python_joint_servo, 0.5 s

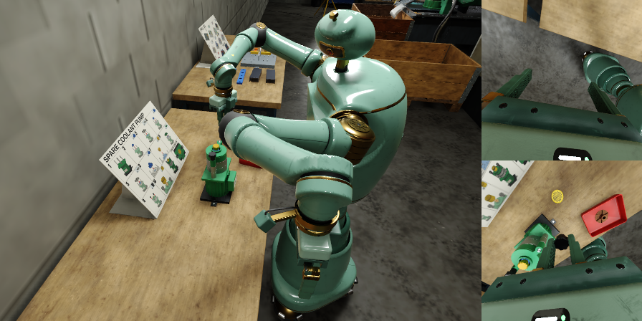R joints 119 23 -108 102 -100 93 -103, 456 -74 259, 1 0 -100, -52 -86 0, 25. L joints 111 14 68 109 25 129 5, 205 580 360, 0 0 -100, 0 -100 0, 110. Torso joints 319. Base. Camera 299 899 853, 7 -78 -63, -99 -10 2
right.servo_j([2.081, 0.405, -1.878, 1.781, -1.750, 1.620, -1.792])
right.gripper.move(0.025)
left.servo_j([1.931, 0.246, 1.187, 1.911, 0.434, 2.258, 0.092])
left.gripper.move(0.110)
torso.move(0.319)
base.move(0.000, 0.000, 0.000)

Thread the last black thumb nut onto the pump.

right.servo_j([2.104, 0.208, -1.860, 1.600, -1.673, 1.636, -2.658])
right.gripper.move(0.000)
left.servo_j([1.932, 0.244, 1.186, 1.913, 0.432, 2.258, 0.092])
